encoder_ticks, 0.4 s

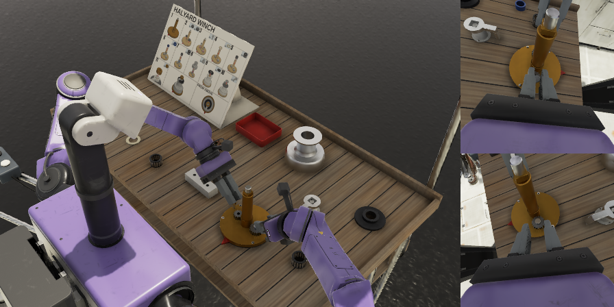R joints 120 55 56 123 116 37 -44, 447 -52 85, 14 71 -69, 98 -18 0, 30. L joints 121 56 52 117 135 43 -75, 451 75 77, 2 -77 -64, -100 -3 0, 14. Torso joints 679. Base. Camera -183 -618 1070, 50 56 -66, 75 -66 1
3418,2677,2685,3449,3365,2466,1546,30,3419,2688,2634,3382,3580,2537,1197,14,679,0,0,2048

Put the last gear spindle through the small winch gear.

3418,2677,2685,3449,3365,2466,1546,30,3396,2654,2645,3377,3587,2498,1219,0,679,0,0,2048
